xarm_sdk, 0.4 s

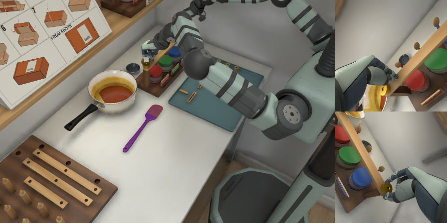R 687 -73 149, -1 0 -100, 90 44 -1, 10, tips 4 23 105, 20 53 106, 6 37 58, -8 34 53. L 651 167 145, 1 0 -100, -99 -16 -1, 0, tips 7 -43 102, 15 -36 103, 5 -36 62, -8 -34 55. Base. Camera -48 888 971, 42 -50 -76, -74 -67 3
right.set_servo_cartesian([686.5, -73.3, 148.6, -179.6, -0.4, 115.8])
right.set_gripper_position(101)
right.move_thumb(3.9, 23.0, 104.8)
right.move_index(20.2, 53.3, 105.8)
right.move_middle(5.8, 37.0, 58.4)
right.move_ring(-8.4, 34.0, 53.4)
left.set_servo_cartesian([650.5, 166.5, 144.8, -179.6, 0.1, -80.5])
left.set_gripper_position(0)
left.move_thumb(6.9, -42.5, 101.7)
left.move_index(15.3, -36.0, 103.1)
left.move_middle(5.4, -36.4, 61.6)
left.move_ring(-8.3, -33.7, 55.3)
base.move(0.0, 0.0, 0.0)

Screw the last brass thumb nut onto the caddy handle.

right.set_servo_cartesian([686.9, -73.2, 148.3, -179.5, -0.4, 115.7])
right.set_gripper_position(0)
right.move_thumb(13.0, 21.1, 104.9)
right.move_index(12.5, 54.9, 105.6)
right.move_middle(5.7, 36.8, 57.7)
right.move_ring(-8.3, 34.0, 52.6)
left.set_servo_cartesian([649.6, 167.7, 140.4, -179.9, 0.3, -80.5])
left.move_thumb(12.6, -36.6, 104.4)
left.move_index(14.2, -41.4, 105.5)
left.move_middle(5.4, -36.1, 61.5)
left.move_ring(-8.3, -33.7, 55.4)
